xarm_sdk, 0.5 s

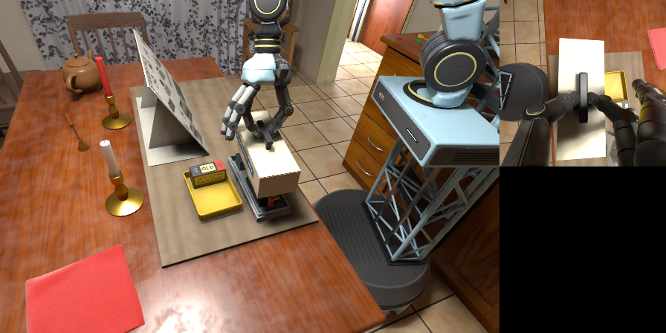R 573 149 221, -2 42 -91, 98 17 6, 8, tips 0 -16 174, 30 95 176, 0 16 177, -30 95 176. Camera 681 741 648, -10 -72 -68, -100 7 7
arm.set_servo_cartesian([572.7, 149.2, 220.8, 176.1, -24.5, 101.5])
arm.set_gripper_position(47)
arm.move_thumb(0.0, -16.1, 174.4)
arm.move_index(30.3, 94.9, 176.0)
arm.move_middle(0.0, 15.6, 177.3)
arm.move_ring(-30.3, 95.2, 175.7)

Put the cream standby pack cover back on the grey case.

arm.set_servo_cartesian([574.4, 143.7, 152.1, 176.2, -24.4, 106.8])
arm.set_gripper_position(0)
arm.move_thumb(0.0, 15.3, 156.8)
arm.move_index(30.3, 94.7, 176.1)
arm.move_middle(0.0, -34.5, 143.2)
arm.move_ring(-30.3, 94.9, 175.9)
